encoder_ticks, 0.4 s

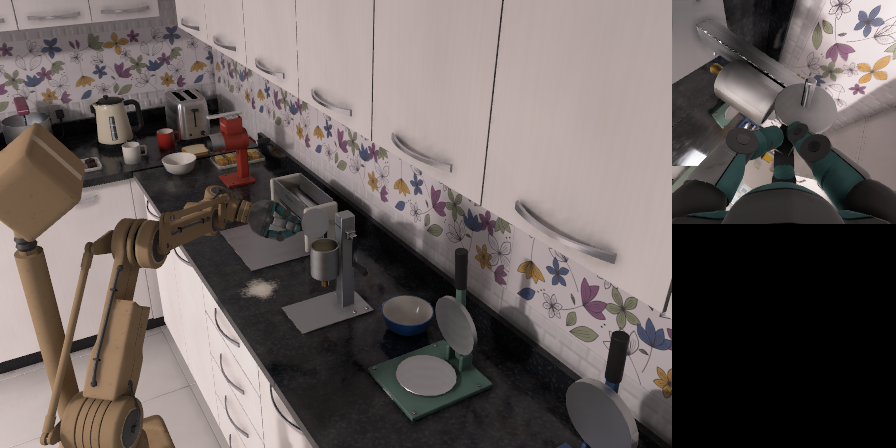R joints -51 44 108 -73 86 89, 626 398 262, 78 -55 -30, 24 -17 95, 9, tips 0 -12 116, 13 7 122, -15 9 123. Torso joints 94. Camera -10 -1034 1098, 42 78 -47, 88 -48 -1
1473,2544,3282,1221,3024,3056,9,0,-12,116,13,7,122,-15,9,123,94

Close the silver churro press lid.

1491,2490,3262,1306,2971,3155,0,0,-12,116,5,3,117,-4,2,116,94
